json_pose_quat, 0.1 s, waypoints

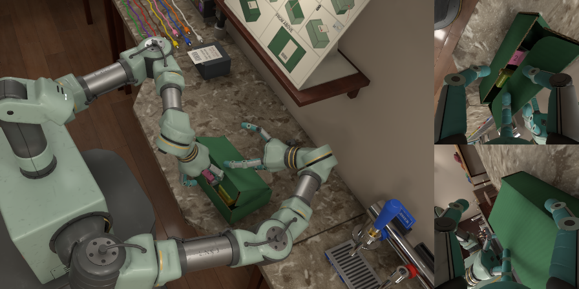R 543 -18 128, -42 79 -45, -49 -62 -61, 140, tips 0 -78 146, 68 39 146, -67 39 147. L 416 -17 111, 40 2 -92, 43 88 20, 63, tips 0 40 146, 35 -20 146, -33 -20 146. Base. Camera 18 -571 1075, 39 50 -77, 84 -54 7
{"right": {"position": [0.543, -0.018, 0.128], "rotation": [0.416, -0.841, 0.136, 0.318], "gripper": 0.140, "thumb": [0.000, -0.078, 0.146], "index": [0.068, 0.039, 0.146], "middle": [-0.067, 0.039, 0.147]}, "left": {"position": [0.416, -0.017, 0.111], "rotation": [0.198, 0.236, 0.950, 0.058], "gripper": 0.063, "thumb": [0.000, 0.040, 0.146], "index": [0.035, -0.020, 0.146], "middle": [-0.033, -0.020, 0.146]}, "base": [0.000, 0.000, 0.000]}

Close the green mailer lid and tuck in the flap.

{"right": {"position": [0.533, -0.019, 0.123], "rotation": [0.428, -0.858, 0.110, 0.261], "gripper": 0.141, "thumb": [0.000, -0.078, 0.147], "index": [0.066, 0.040, 0.146], "middle": [-0.067, 0.041, 0.146]}, "left": {"position": [0.409, -0.017, 0.091], "rotation": [0.197, 0.236, 0.950, 0.057], "gripper": 0.068, "thumb": [0.000, 0.042, 0.147], "index": [0.034, -0.020, 0.146], "middle": [-0.038, -0.020, 0.147]}, "base": [0.000, -0.001, 0.001]}
